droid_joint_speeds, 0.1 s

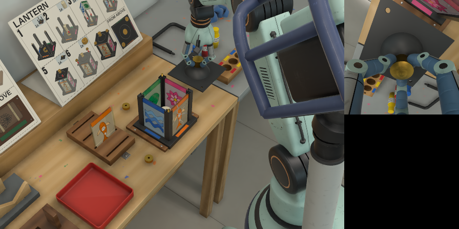R joints 49 23 95 9 56 -35, 327 -376 171, 0 1 -100, 95 -32 0, 21, tips 0 -18 146, 15 9 146, -17 10 146. Torso joints 235. Base. Camera 59 656 1099, 22 -63 -74, -94 -33 0

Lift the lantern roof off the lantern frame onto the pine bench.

[0.01, 0.36, 0.11, 0.06, -0.46, -0.11, 0.95, 0.000, 0.000, 0.000, 0.000, 0.000, 0.000, 0.000, 0.000, 0.000, 0.000, 0.000, 0.000, 0.00]
